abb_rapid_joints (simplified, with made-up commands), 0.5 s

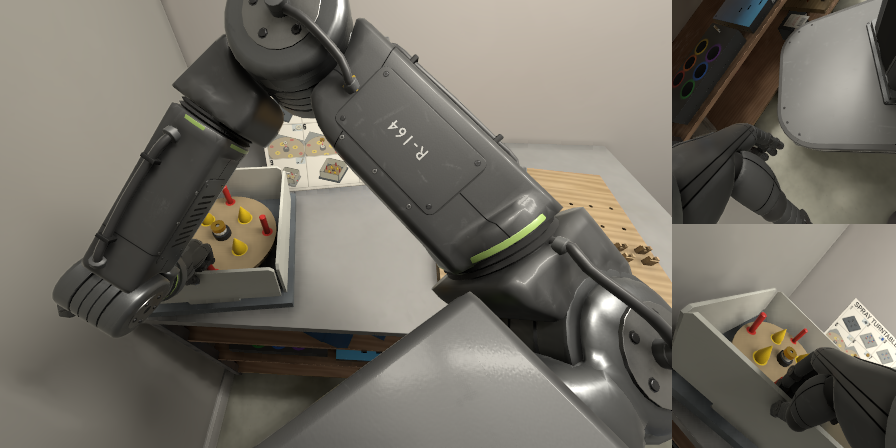R joints 116 -6 -120 109 77 -81 141, 430 54 953, 5 -1 -100, 90 -44 5, 0, tips 12 32 104, 19 45 105, 5 44 105, -8 36 47, -19 35 42. L joints 13 35 -106 61 -12 -19 65, 110 258 432, -30 35 -89, -57 68 46, 81, tips 13 10 103, 18 -89 104, 3 -90 105, -11 -90 102, -24 -88 86. Torso joints 713. Base. Head -32 52. Camera 116 -38 1376, 52 -33 -79, -53 -85 0
T_ROB_R: MoveAbsJ [116.2,-6.2,-119.8,108.8,77.5,-81.2,141.0], v10, fine, tool0;
T_ROB_R: g_MoveTo 0.0;
T_ROB_R: Set_thumb [11.8,32.2,103.8];
T_ROB_R: Set_index [19.2,44.5,104.8];
T_ROB_R: Set_middle [4.8,44.2,104.8];
T_ROB_R: Set_ring [-8.3,36.0,46.9];
T_ROB_R: Set_little [-18.7,35.2,42.5];
T_ROB_L: MoveAbsJ [12.6,35.1,-105.5,61.1,-12.3,-18.9,64.5], v10, fine, tool0;
T_ROB_L: g_MoveTo 80.6;
T_ROB_L: Set_thumb [12.6,10.3,103.3];
T_ROB_L: Set_index [17.7,-89.0,104.3];
T_ROB_L: Set_middle [3.3,-89.5,105.2];
T_ROB_L: Set_ring [-10.5,-90.1,102.1];
T_ROB_L: Set_little [-23.7,-87.9,85.7];
Set_torso [712.9];
Set_base [0.0,0.0,0.0];
Set_head [-32.2,51.8];

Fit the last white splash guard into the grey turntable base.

T_ROB_R: MoveAbsJ [115.9,-9.2,-121.6,106.8,78.2,-80.7,141.4], v30, fine, tool0;
T_ROB_R: Set_thumb [15.1,67.2,82.8];
T_ROB_R: Set_index [15.7,27.6,95.8];
T_ROB_R: Set_middle [3.6,24.2,90.9];
T_ROB_R: Set_ring [-8.3,36.1,46.8];
T_ROB_R: Set_little [-18.4,35.2,42.4];
T_ROB_L: MoveAbsJ [12.7,35.2,-105.6,61.4,-12.2,-19.1,64.5], v10, fine, tool0;
Set_base [-0.1,-0.2,0.0];
